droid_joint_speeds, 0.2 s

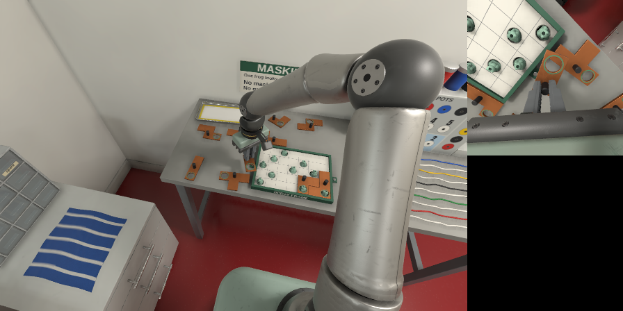R joints -1 37 33 106 -28 45 3, 492 219 78, 0 0 -100, -71 70 0, 12. Torso joints 499. Camera 6 166 703, 60 13 -79, 22 -98 0

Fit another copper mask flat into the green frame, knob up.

[0.08, -0.17, -0.15, 0.24, 0.18, -0.14, 0.43, 1.00, 0.000]
